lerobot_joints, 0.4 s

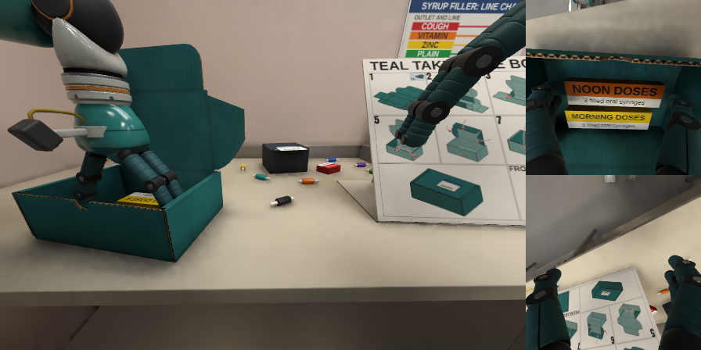R joints 125 66 -87 127 103 -78 -3, 389 -111 147, 13 1 -99, 1 100 1, 126, tips 0 -83 141, 12 82 142, -12 81 142. L joints 58 94 -43 136 -90 82 161, 334 306 29, 0 0 -100, -19 98 1, 126, tips 0 83 141, 12 -82 142, -12 -82 142. Torso joints 441. Base. Head 22 19. Camera 191 35 162, 88 35 -32, 37 -93 0
{"right_j1.pos": 125.0, "right_j2.pos": 65.5, "right_j3.pos": -86.9, "right_j4.pos": 126.9, "right_j5.pos": 103.2, "right_j6.pos": -78.2, "right_j7.pos": -2.7, "right_grip.pos": 100, "right_thumb_x.pos": 0.0, "right_thumb_y.pos": -82.9, "right_thumb_z.pos": 140.6, "right_index_x.pos": 11.5, "right_index_y.pos": 81.9, "right_index_z.pos": 141.7, "right_middle_x.pos": -11.5, "right_middle_y.pos": 81.5, "right_middle_z.pos": 142.3, "left_j1.pos": 57.5, "left_j2.pos": 93.8, "left_j3.pos": -42.9, "left_j4.pos": 136.2, "left_j5.pos": -90.2, "left_j6.pos": 82.2, "left_j7.pos": 160.6, "left_grip.pos": 100, "left_thumb_x.pos": 0.0, "left_thumb_y.pos": 83.1, "left_thumb_z.pos": 140.7, "left_index_x.pos": 11.5, "left_index_y.pos": -81.6, "left_index_z.pos": 142.0, "left_middle_x.pos": -11.5, "left_middle_y.pos": -81.8, "left_middle_z.pos": 142.0, "t1.pos": 440.6, "forward.pos": 0.0, "left.pos": 0.0, "turn_left.pos": 0.0, "pan.pos": 21.9, "tilt.pos": 18.6}

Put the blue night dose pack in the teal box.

{"right_j1.pos": 125.0, "right_j2.pos": 65.5, "right_j3.pos": -86.9, "right_j4.pos": 126.9, "right_j5.pos": 103.2, "right_j6.pos": -78.2, "right_j7.pos": -2.6, "right_grip.pos": 100, "right_thumb_x.pos": 0.0, "right_thumb_y.pos": -83.7, "right_thumb_z.pos": 140.1, "right_index_x.pos": 11.5, "right_index_y.pos": 81.6, "right_index_z.pos": 142.1, "right_middle_x.pos": -11.5, "right_middle_y.pos": 80.7, "right_middle_z.pos": 142.3, "left_j1.pos": 62.6, "left_j2.pos": 102.0, "left_j3.pos": -35.8, "left_j4.pos": 136.5, "left_j5.pos": -75.9, "left_j6.pos": 86.1, "left_j7.pos": 156.2, "left_grip.pos": 100, "left_thumb_x.pos": 0.0, "left_thumb_y.pos": 83.0, "left_thumb_z.pos": 140.8, "left_index_x.pos": 11.5, "left_index_y.pos": -81.5, "left_index_z.pos": 142.0, "left_middle_x.pos": -11.5, "left_middle_y.pos": -82.3, "left_middle_z.pos": 141.5, "t1.pos": 440.7, "forward.pos": 0.0, "left.pos": 0.0, "turn_left.pos": 0.0, "pan.pos": 21.7, "tilt.pos": 18.6}
